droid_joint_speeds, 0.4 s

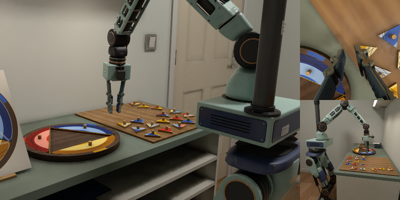R joints -29 42 -26 101 25 37 10, 554 75 85, 10 -3 -99, -33 -94 -1, 24. Torso joints 398. Base. Camera -410 918 410, 66 -72 -22, -73 -68 4

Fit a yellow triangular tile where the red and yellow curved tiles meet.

[0.53, 0.16, 0.11, -0.36, -0.03, 0.06, -0.47, 0.83, 0.000, 0.000, 0.000, 0.000]
